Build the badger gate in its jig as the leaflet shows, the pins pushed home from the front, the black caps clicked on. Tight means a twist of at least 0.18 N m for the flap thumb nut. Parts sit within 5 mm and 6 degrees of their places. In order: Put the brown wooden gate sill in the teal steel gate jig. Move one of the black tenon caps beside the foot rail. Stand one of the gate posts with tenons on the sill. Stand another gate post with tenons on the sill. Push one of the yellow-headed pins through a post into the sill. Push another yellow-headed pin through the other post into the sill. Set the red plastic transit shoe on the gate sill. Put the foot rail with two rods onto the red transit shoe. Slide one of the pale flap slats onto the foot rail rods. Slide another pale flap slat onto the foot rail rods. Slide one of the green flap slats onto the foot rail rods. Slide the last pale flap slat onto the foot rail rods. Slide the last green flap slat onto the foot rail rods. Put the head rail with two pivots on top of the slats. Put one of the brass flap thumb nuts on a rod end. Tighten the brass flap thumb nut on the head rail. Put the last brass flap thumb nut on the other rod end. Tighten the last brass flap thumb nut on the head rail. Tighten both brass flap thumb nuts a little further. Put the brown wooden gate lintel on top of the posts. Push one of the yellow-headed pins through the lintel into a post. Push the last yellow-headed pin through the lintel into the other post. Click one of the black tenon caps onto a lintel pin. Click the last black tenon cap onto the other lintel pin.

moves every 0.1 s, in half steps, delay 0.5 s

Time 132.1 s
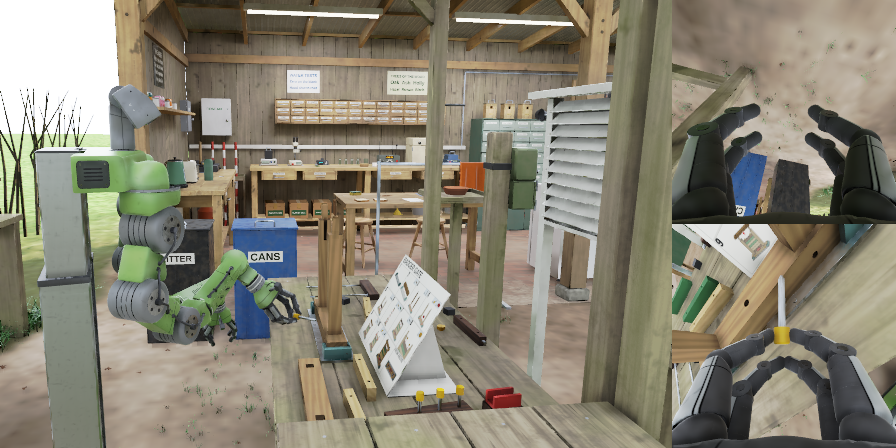C510 R467648661567573515462551423012t518484646i518512646m482505646r482495646e400624582 L390702748498594535406511467052t519534646i518466646m482466646r482534646e356640658

R487514551477472507500
R491514551477472507500
R495516553477472507500
R498514552479474508500
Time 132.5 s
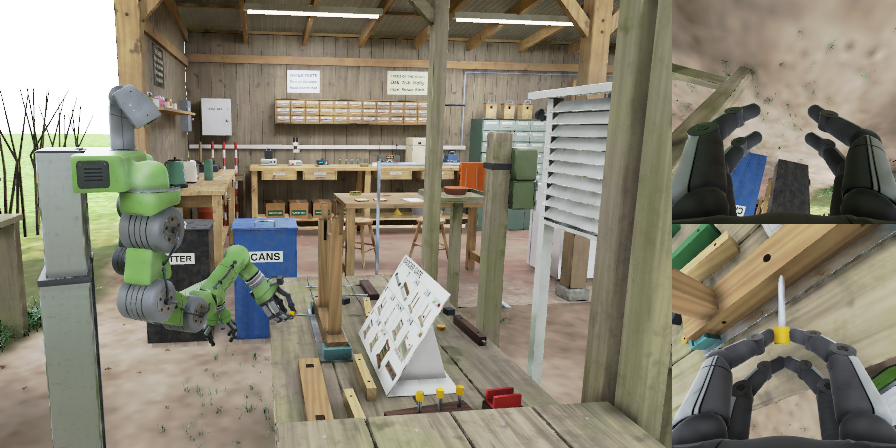C510 R462651673560579514477533408012t518484646i518512646m482505646r482495646e402620593 L390702748498594535406511467052t519534646i518466646m482466646r482534646e356640658

R501512545482478505500
R503508530488484503500
R500502513495490502500
hold
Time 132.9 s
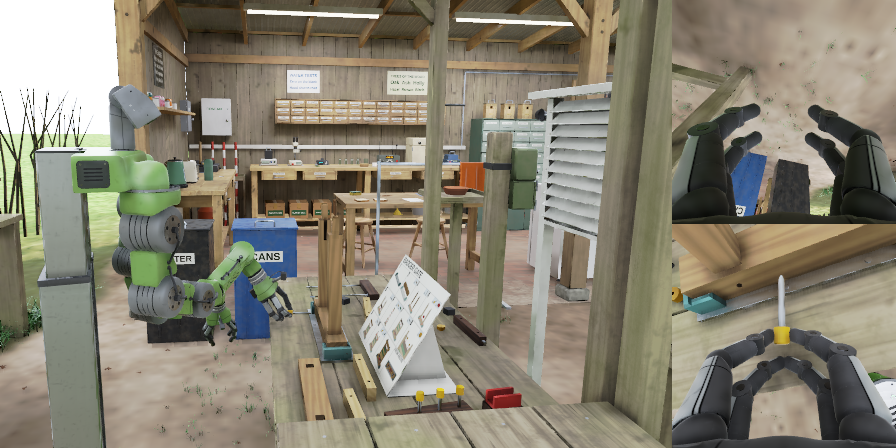C510 R459655685553584510496514401012t518484646i518512646m482505646r482495646e405614605 L390702748498594535406511467052t519534646i518466646m482466646r482534646e356640658

R499498497502500501500
R499498497
hold
hold
